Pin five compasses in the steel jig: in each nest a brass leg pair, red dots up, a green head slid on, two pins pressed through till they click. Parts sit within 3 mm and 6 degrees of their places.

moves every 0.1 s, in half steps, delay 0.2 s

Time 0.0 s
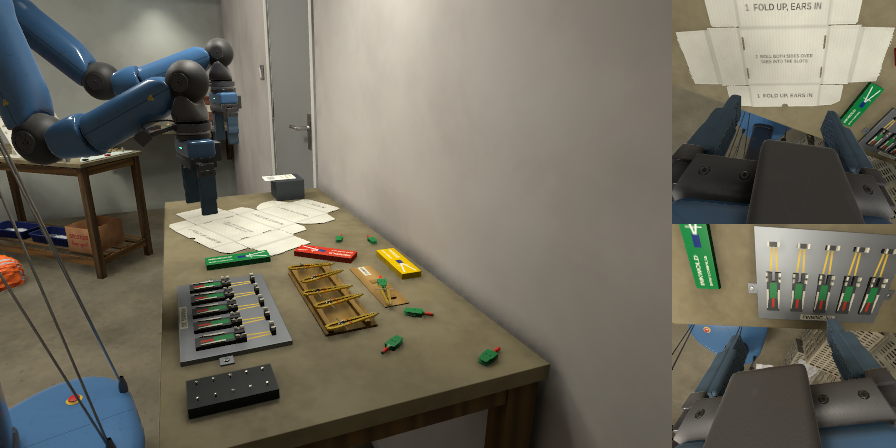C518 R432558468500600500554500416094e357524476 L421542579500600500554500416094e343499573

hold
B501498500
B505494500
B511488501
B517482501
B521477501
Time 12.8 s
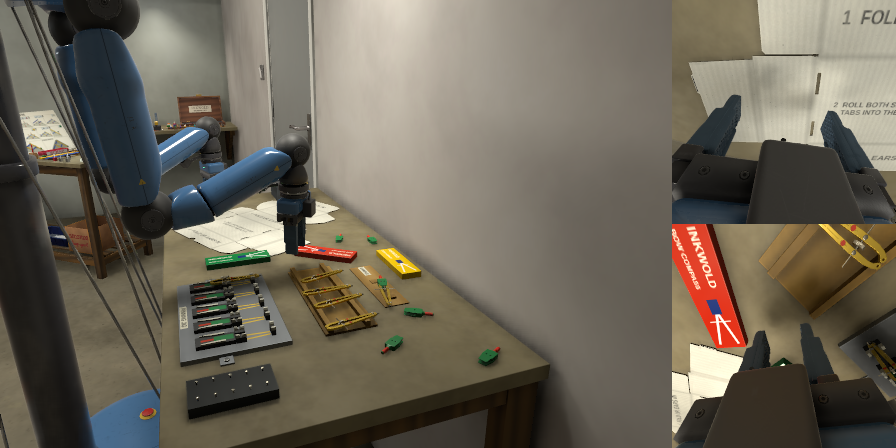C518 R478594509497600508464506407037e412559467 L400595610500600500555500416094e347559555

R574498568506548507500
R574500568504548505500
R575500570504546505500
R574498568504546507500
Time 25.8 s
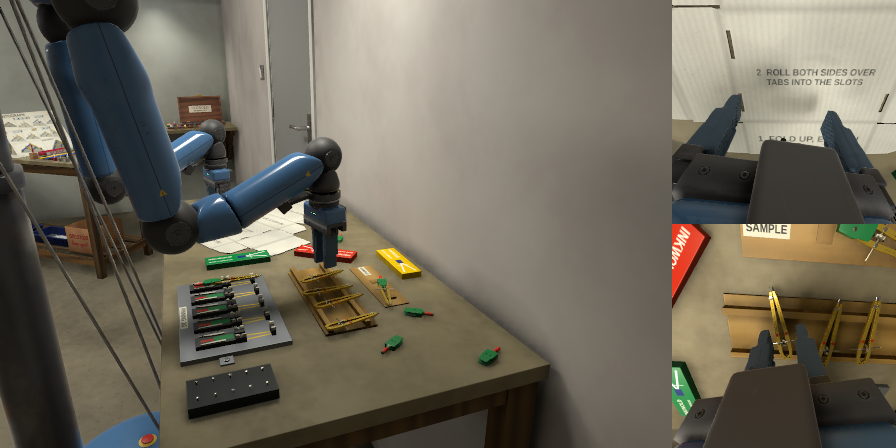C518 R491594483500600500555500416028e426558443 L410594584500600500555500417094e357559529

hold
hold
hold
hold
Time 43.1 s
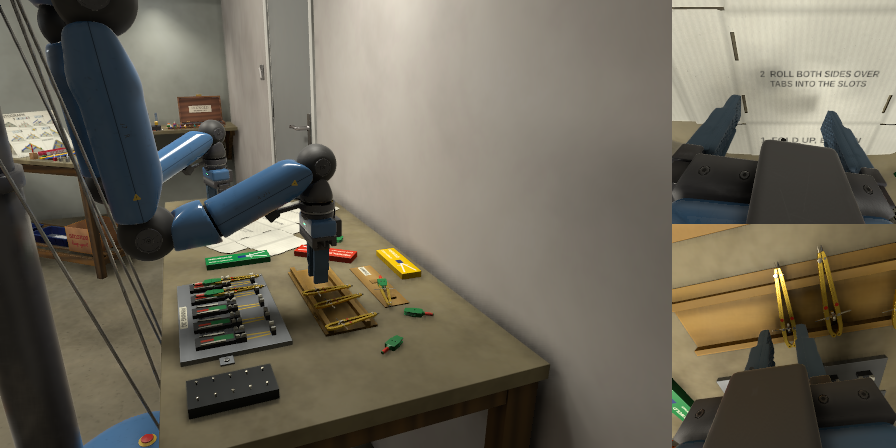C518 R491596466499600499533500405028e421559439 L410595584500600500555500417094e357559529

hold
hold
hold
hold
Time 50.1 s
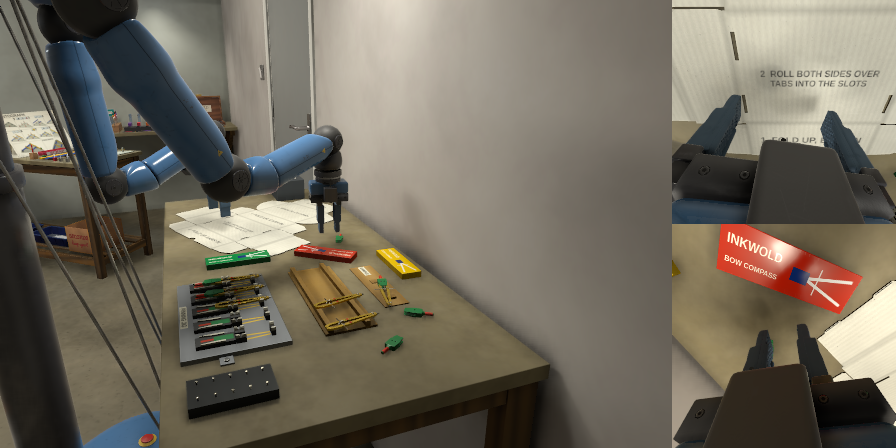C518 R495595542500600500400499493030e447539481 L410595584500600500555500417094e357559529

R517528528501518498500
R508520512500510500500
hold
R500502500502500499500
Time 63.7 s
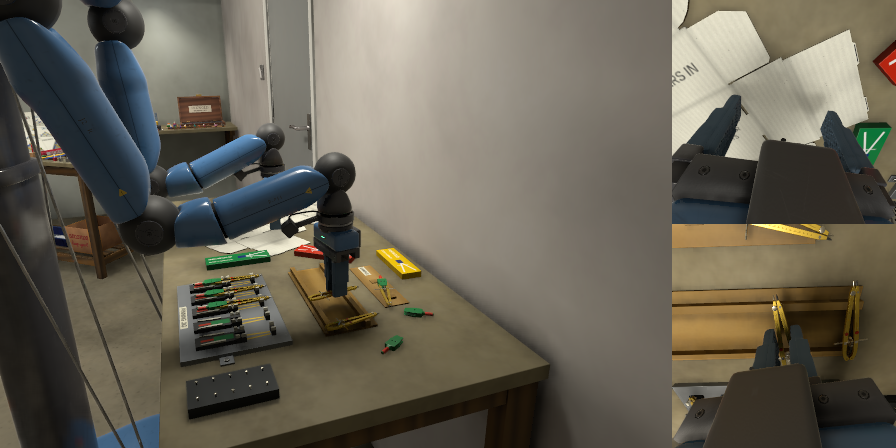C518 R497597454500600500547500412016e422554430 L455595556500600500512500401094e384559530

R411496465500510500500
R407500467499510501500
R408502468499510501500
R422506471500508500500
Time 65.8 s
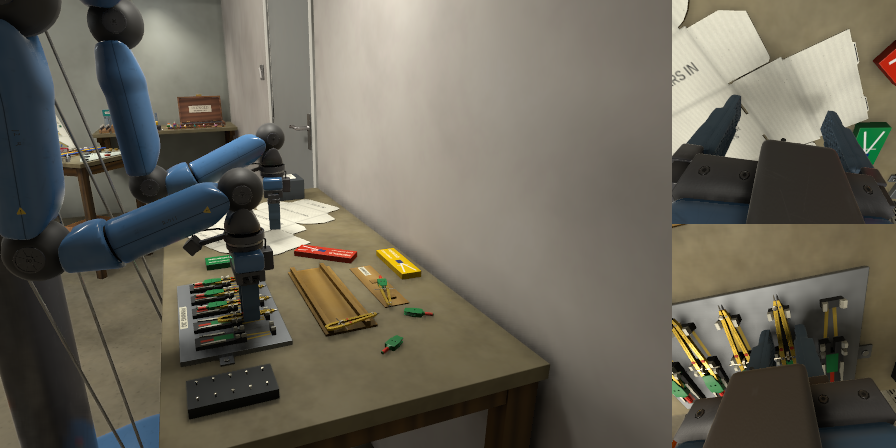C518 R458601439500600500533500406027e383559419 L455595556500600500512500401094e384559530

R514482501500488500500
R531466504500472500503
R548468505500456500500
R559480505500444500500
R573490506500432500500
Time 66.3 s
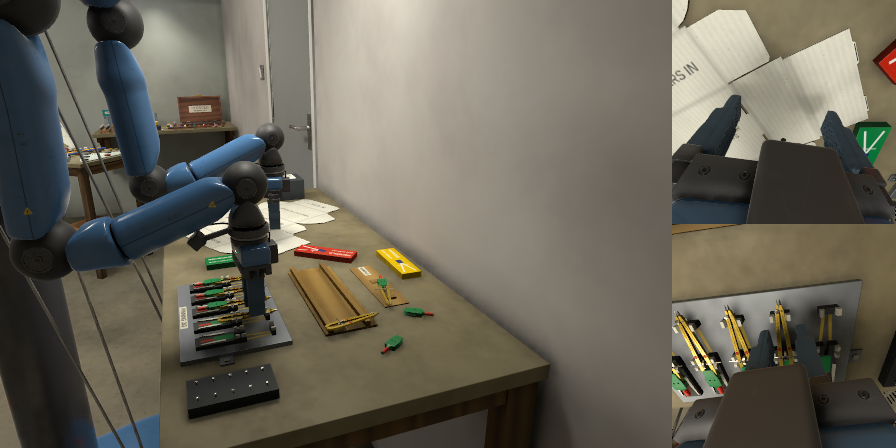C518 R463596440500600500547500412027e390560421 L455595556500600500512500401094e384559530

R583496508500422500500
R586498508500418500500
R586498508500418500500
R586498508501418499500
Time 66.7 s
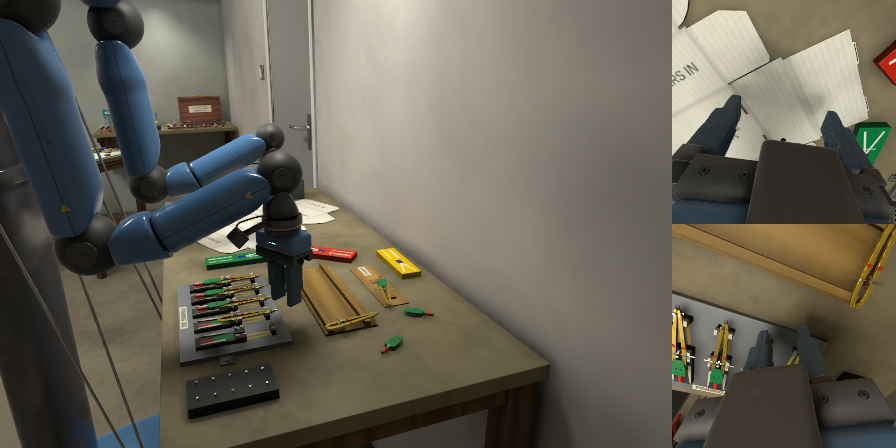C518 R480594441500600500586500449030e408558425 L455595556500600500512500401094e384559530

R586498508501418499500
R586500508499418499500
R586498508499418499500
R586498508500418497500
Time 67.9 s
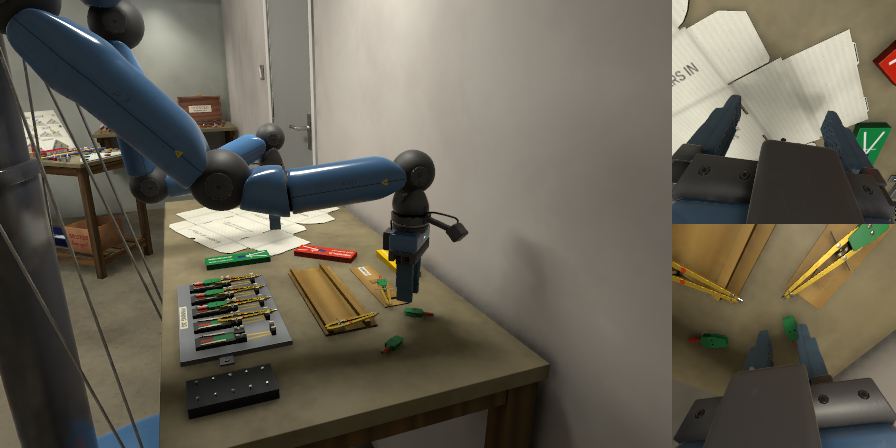C518 R533597446499600500535500594030e456533432 L455595556500600500512500401094e384559530

hold
R500500500
hold
hold
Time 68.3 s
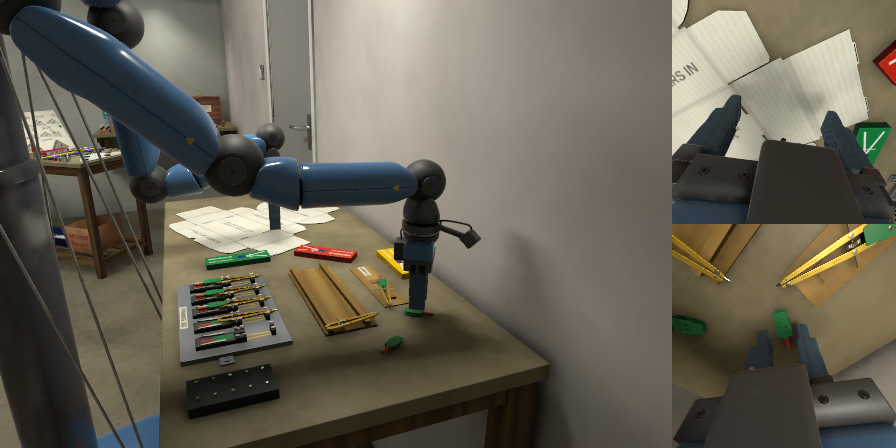C518 R536600447500600500527500596030e458530433 L455595556500600500512500401094e384559530

R499510499
R499522499
R500520500
R500514500
hold
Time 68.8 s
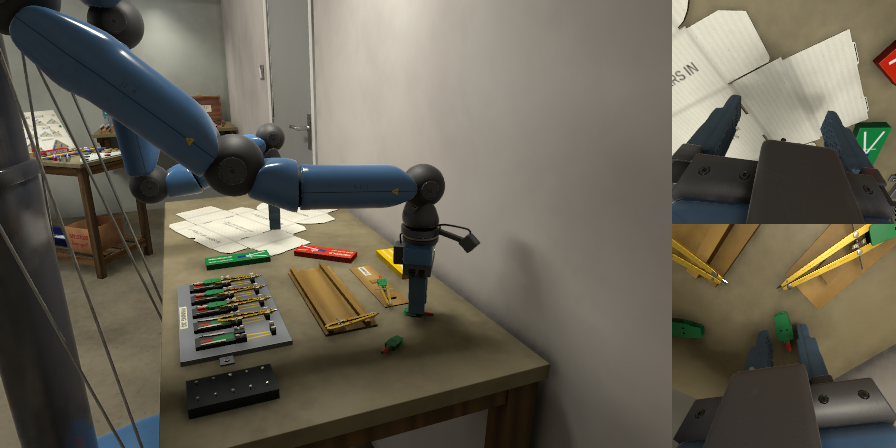C518 R536603446500600500527500596030e458530433 L455595556500600500512500401094e384559530

hold
R500500500500500500481
hold
hold
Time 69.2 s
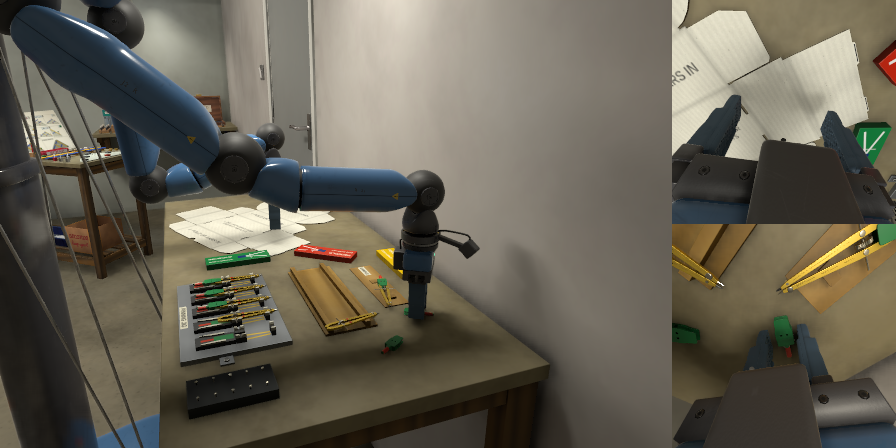C518 R536604446500600500527500596030e459530433 L455595556500600500512500401094e384559530

hold
hold
hold
hold
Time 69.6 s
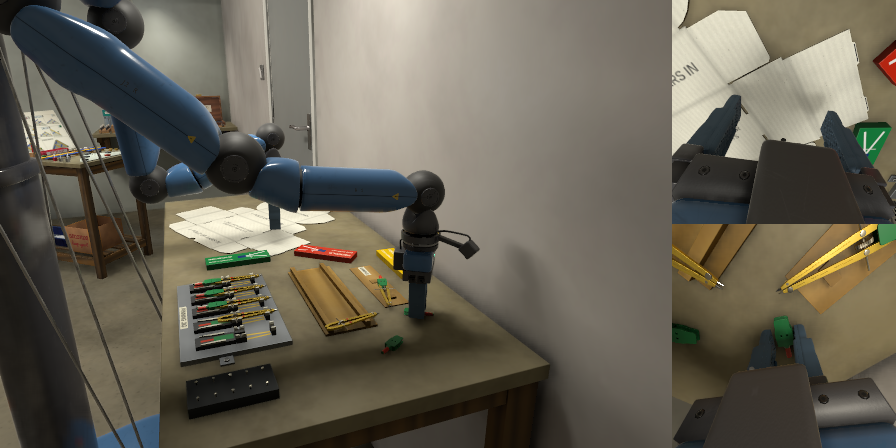C518 R536605446500600500527500596019e459529433 L455595556500600500512500401094e384559530

hold
R500484500500500500490
R497470500500502500500
R485462498500512500500
R466462496500524500500
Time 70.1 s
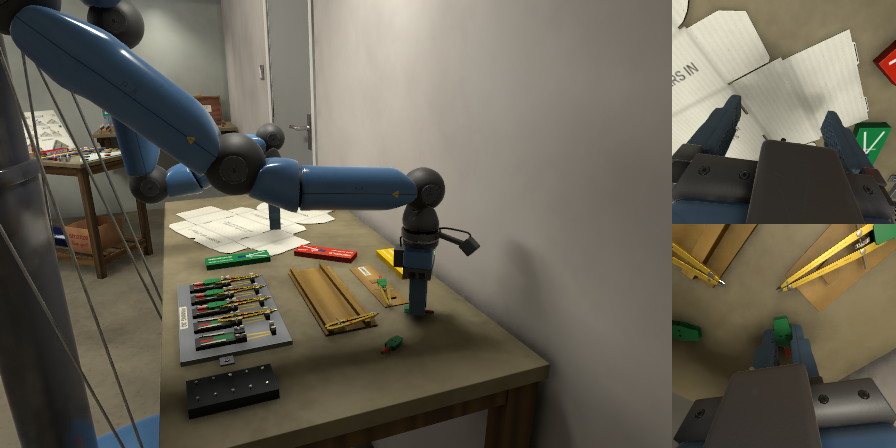C518 R536601446500600500528500596019e458531433 L455595556500600500512500401094e384559530

R447470492500538500500
R428480490501550501500
R413490488501560501500
R404498485500570500500
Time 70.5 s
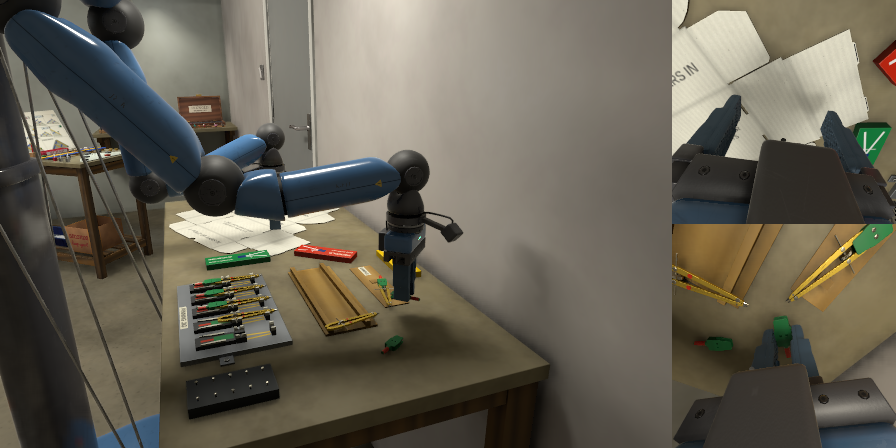C518 R527595445501600500548500588019e450538431 L455595556500600500512500401094e384559530

R400500486499574501500
R399500487500574503500
R399502485501574501500
R399502485501574501500
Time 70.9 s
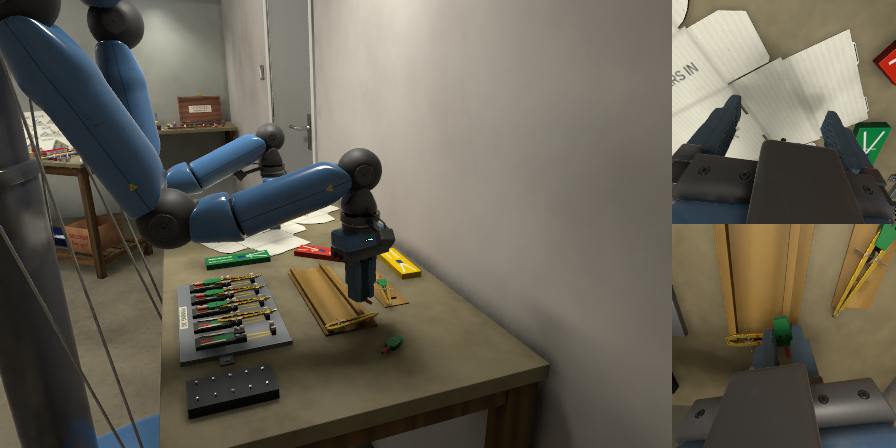C518 R503594442501600500589499545019e426553427 L455595556500600500513500401094e384559530

R399502485500574503500
R400502486500572503500
R400502486501574501500
R400502486501574501500
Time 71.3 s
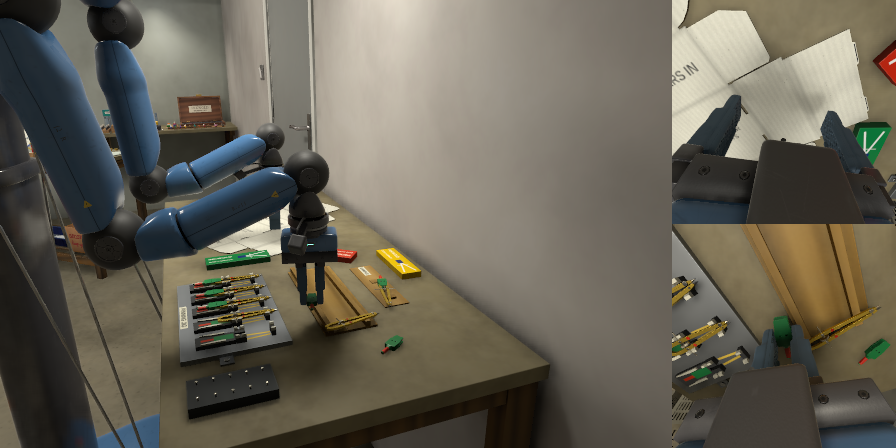C518 R481594438501600500600499491019e406559424 L455595556500600500512500401094e384559530

R400500486499572501500
R400500486499572501500
R402502485501574501500
R404502485501572501500
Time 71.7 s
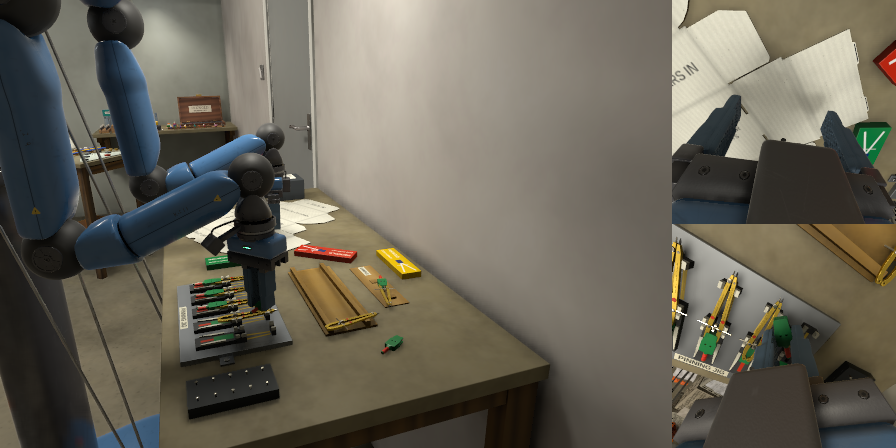C518 R459594435501600500579499439019e384559419 L455595556500600500512500401094e384559530

R418502488500560500500
R434506490500548500500
R454510494501536501500
R470512497501524501500
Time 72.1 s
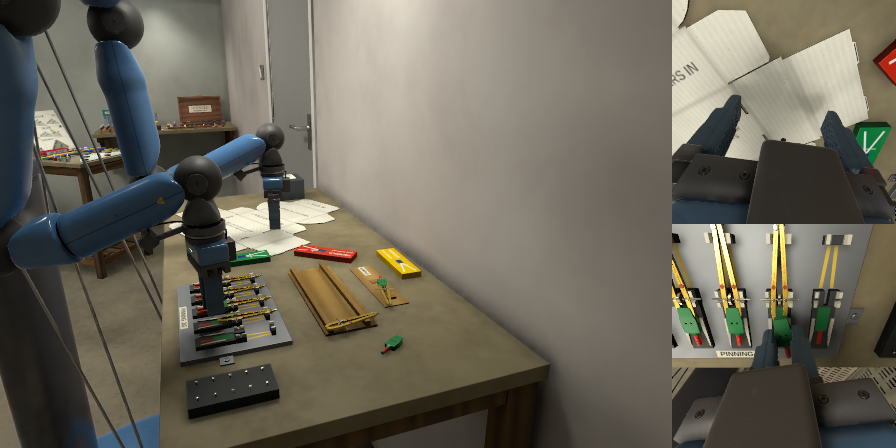C518 R440595432501600500543500410019e364555415 L455595556500600500512500401094e384559530

R485508498
R496502498500502500500
hold
hold
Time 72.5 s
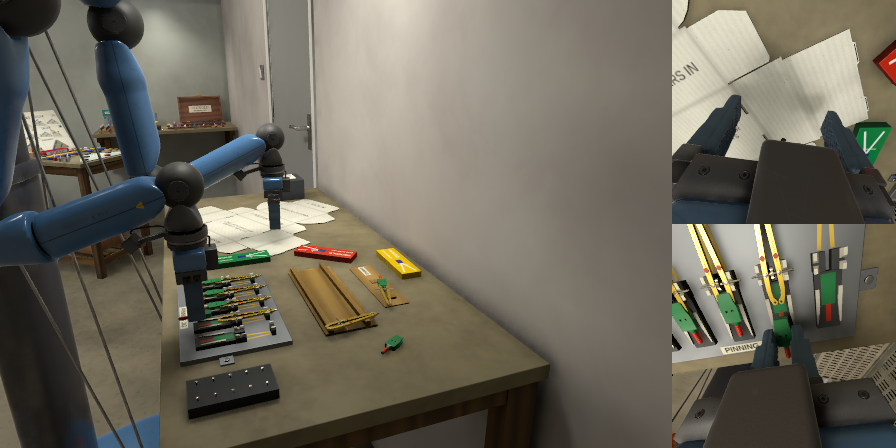C518 R436597432500600501533501405019e360553413 L455595556500600500512500401094e384559530

R500510500
R500518500
R500518500
R501514501
R506508503
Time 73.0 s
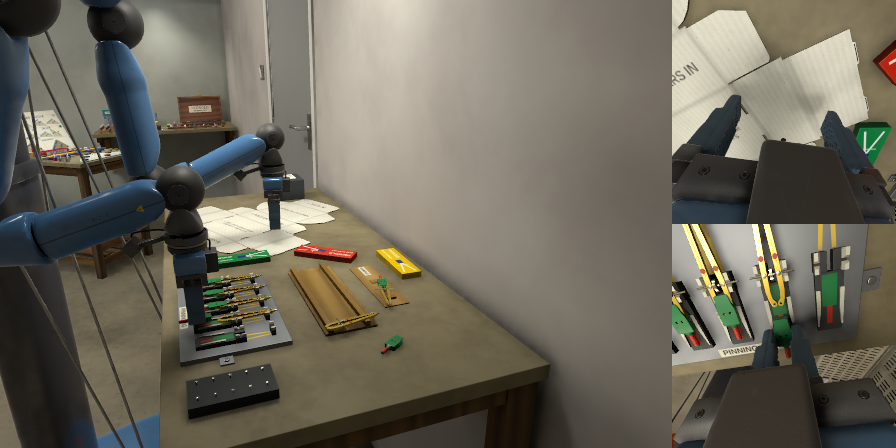C518 R436599432500600501533500406019e359553413 L455595556500600500512500401094e384559530

R511502503
R520502506
R527502508
R527502508
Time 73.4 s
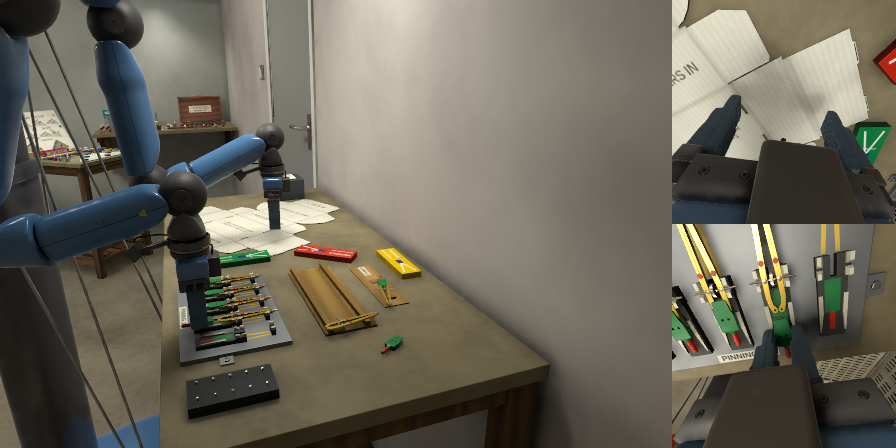C518 R438600432500600500533500406019e362554414 L455595556500600500512500401094e383559530

R524502508
R520502506
R513502505500500500510
R507502502500500500509
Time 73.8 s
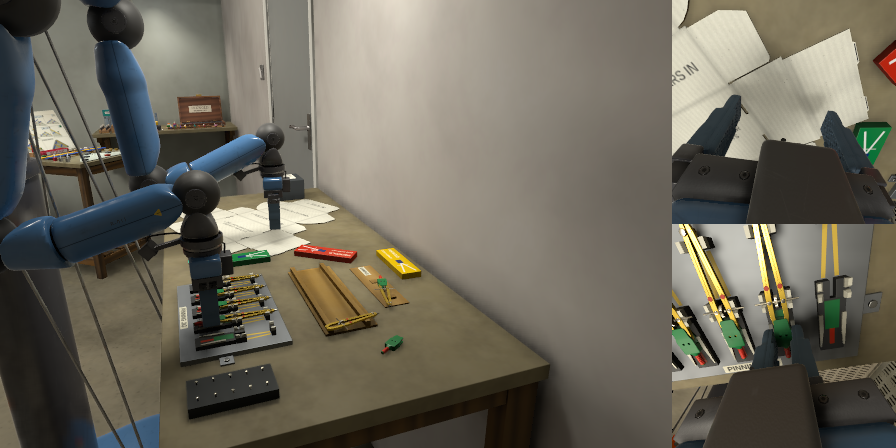C518 R443600434500600500533500406019e367556415 L455595556500600500512500401094e384559530

hold
hold
hold
R500500500
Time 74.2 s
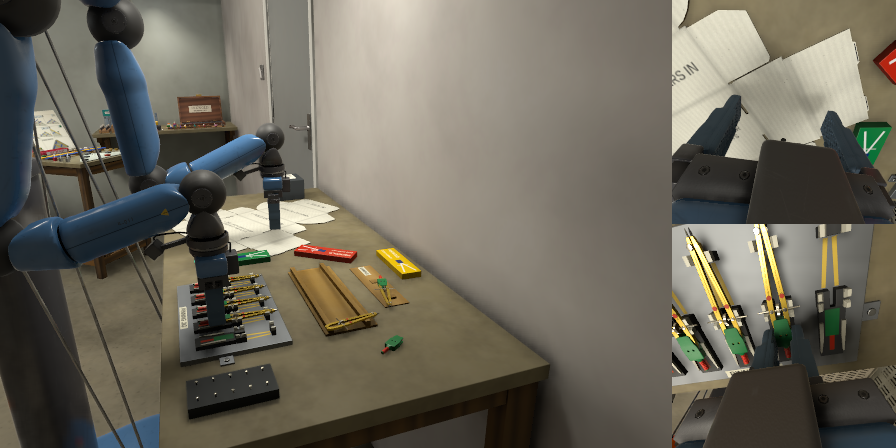C518 R444601435500600500533500406022e368556415 L455595556500600500512500401094e383560530

hold
hold
hold
R514482501
R533466500500498500500
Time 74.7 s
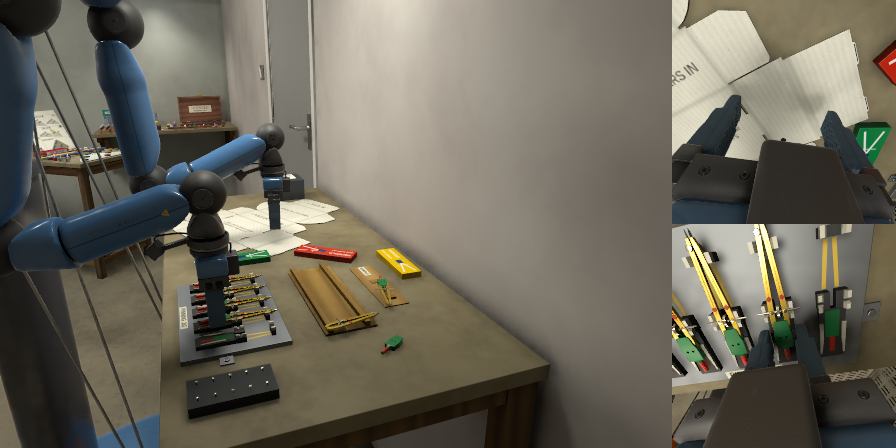C518 R444601435500600500533500406028e368556415 L455595556500600500513500401094e384559530

R550470501500496500500
R564482501500496500500
R578490502499494501500
R588496501499494501500
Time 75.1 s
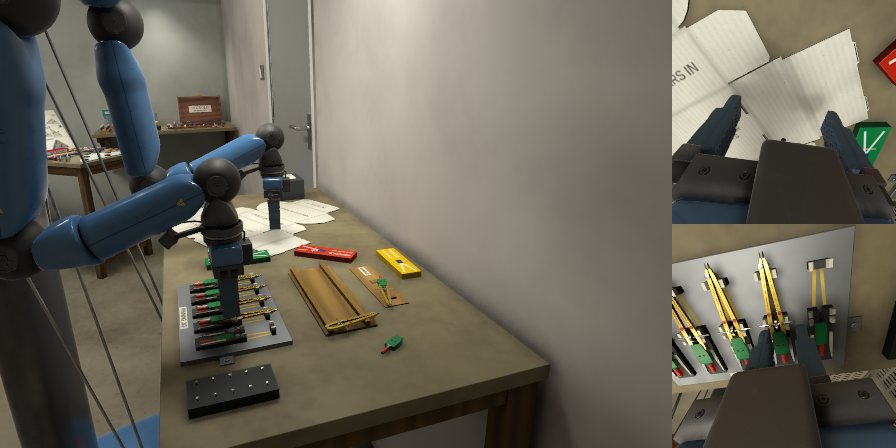C518 R452595435500600501535500406028e375558417 L455595556500600500512500401094e384559530

R593498501500494500500
R593498501500492497500
R591498501500492497500
R591500501500494500500
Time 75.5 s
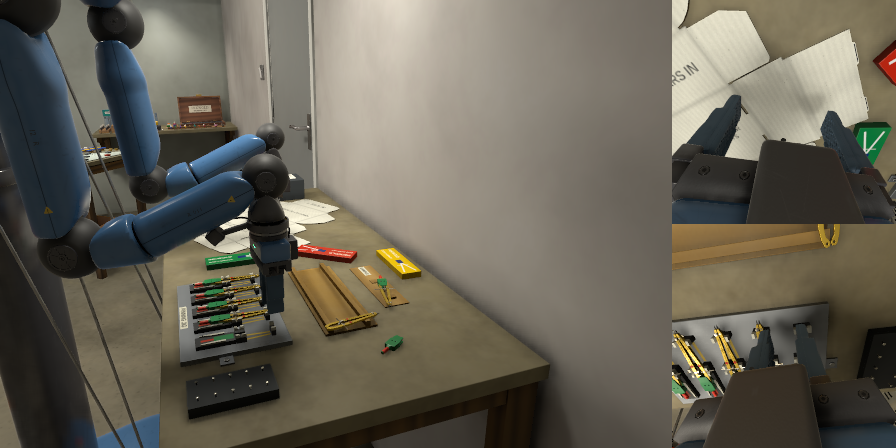C518 R475594435500600500540500408028e399559422 L455595556500600500512500401094e384559530

R592500502500494500500
R589500502499494499500
R576504500499494499500
R562508500
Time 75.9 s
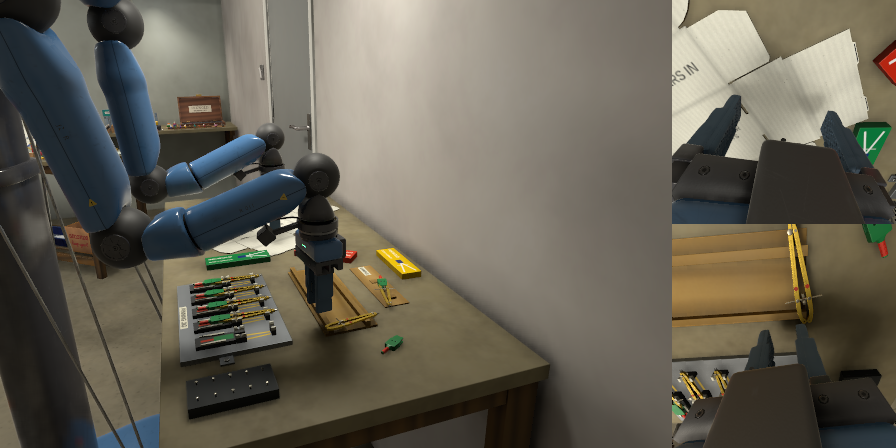C518 R495595435499600500544500410028e418556425 L455595556500600500512500401094e383559530

R543514499501496499500
R527518500
R511514500
hold
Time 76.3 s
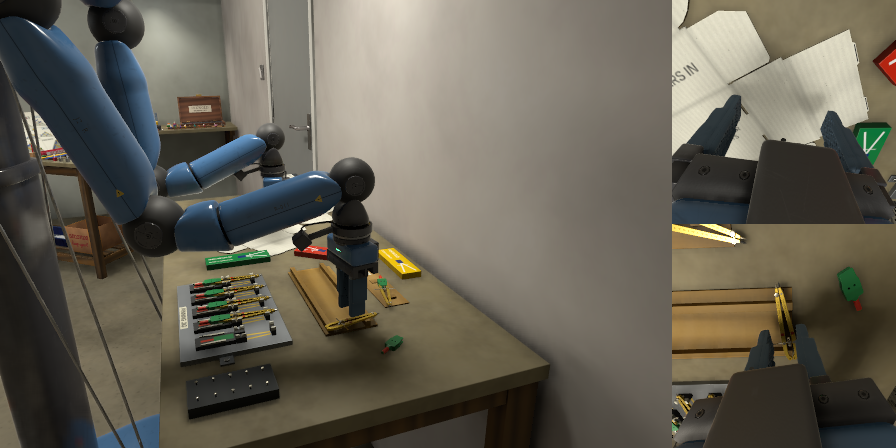C518 R505597435499600500547500412028e427553425 L455595556500600500512500401094e384559530

hold
R500498500
hold
hold
R500508500
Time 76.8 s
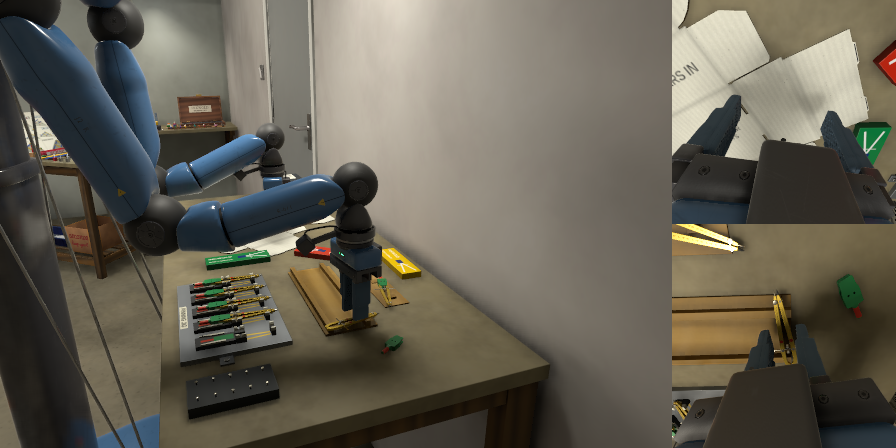C518 R506598435500600500547500412028e428552425 L455595556500600500512500401094e383559530

R500516500
R499516501
R500512500
R500506500
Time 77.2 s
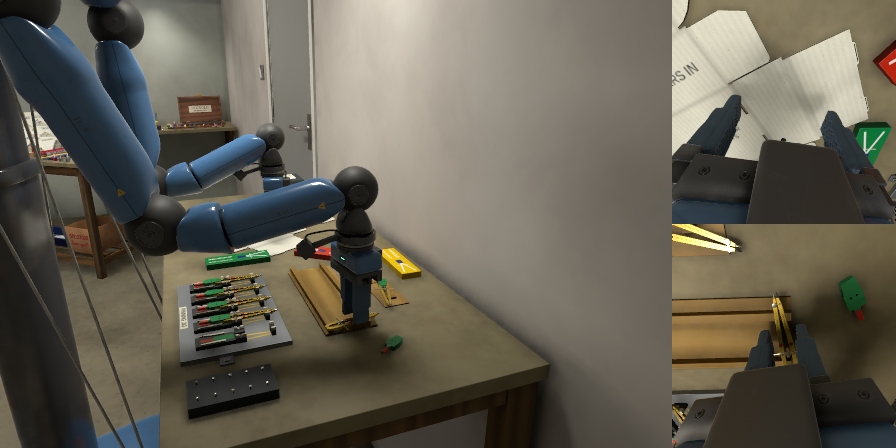C518 R506601435500600500547500412028e427552425 L455595556500600500512500401094e384559530

hold
R500500500500500500482
hold
hold
hold
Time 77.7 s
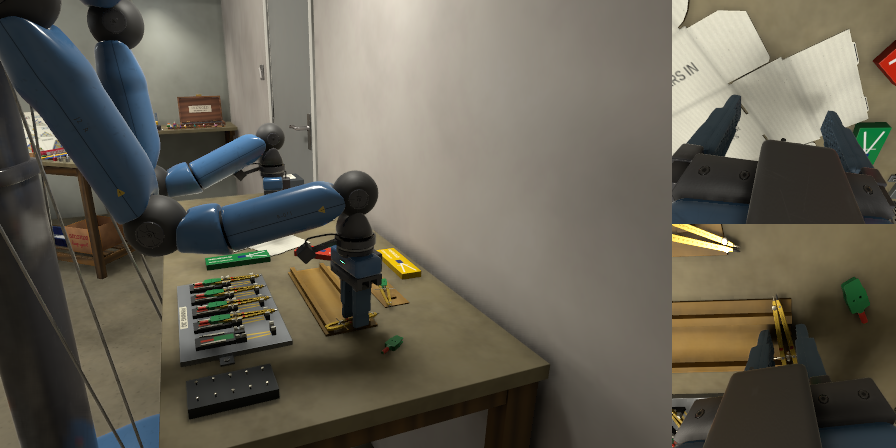C518 R506602435500600500547500412028e427552425 L455595556500600500512500401094e384559530

hold
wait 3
R500490500
R497480500
R483472496500502500500
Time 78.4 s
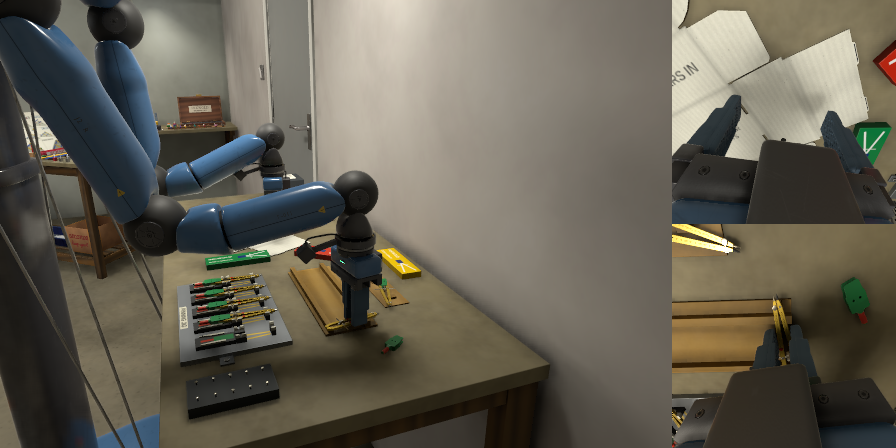C518 R506602435500600500547500412016e427552425 L455595556500600500512500401094e384559530

R466470493500504500500
R448476491500506500500
R431484487500506500500
R417492484499508501500
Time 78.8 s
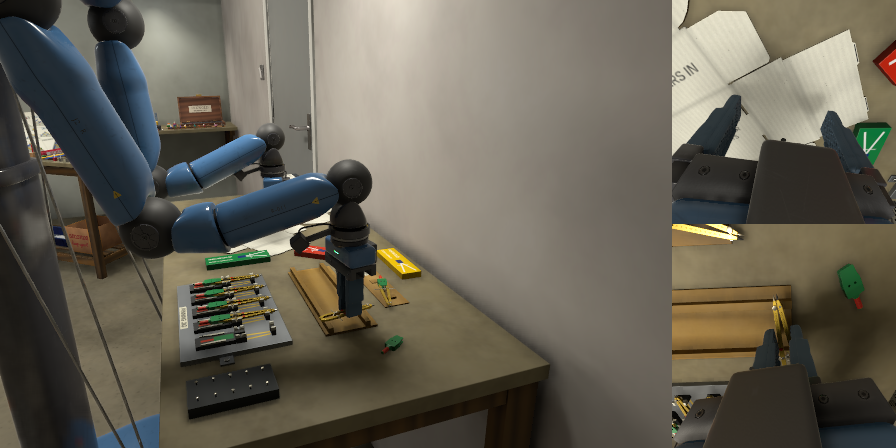C518 R502596435500600500546500411016e424554425 L455595556500600500512500401094e384559530

R409498481499510501500
R405500479500510500500
R405502479501510501500
R417504484500510503500
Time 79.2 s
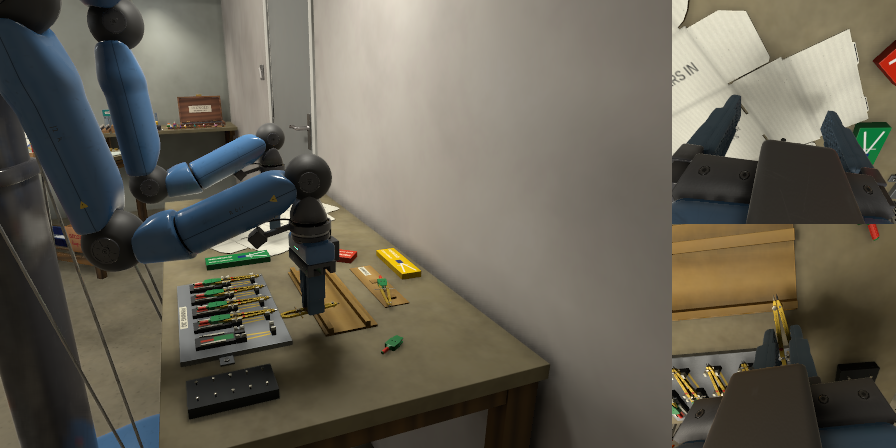C518 R482594431501600500539500408016e403559422 L455595556500600500512500401094e384559530

R437508488499506501500
R456514491500504500500
R470516495500504500500
R485510498
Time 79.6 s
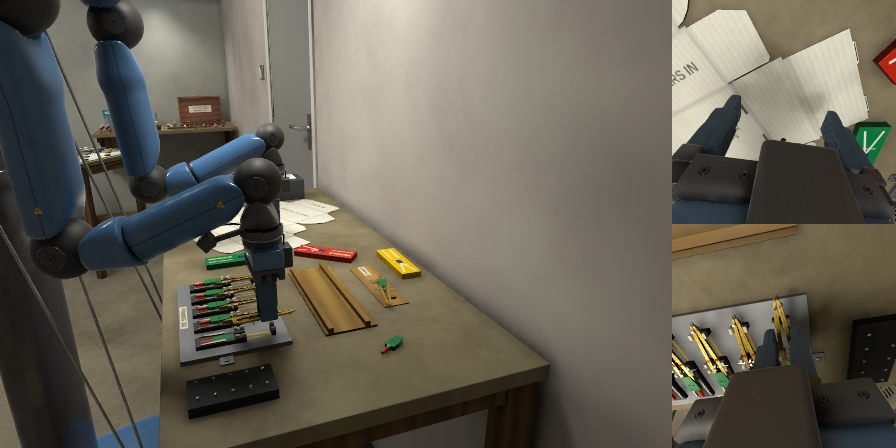C518 R465596427500600500534500406016e388560421 L455595556500600500513500401094e384559530

hold
hold
hold
hold
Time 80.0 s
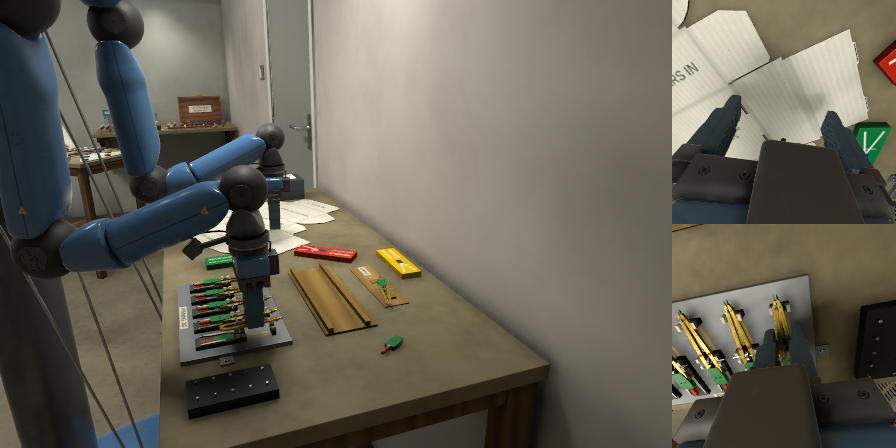C518 R463598427500600500532500405016e385559421 L455595556500600500512500401094e384559530

R500508500
R500516500
R500514500
R501510499500500500511
R500506500
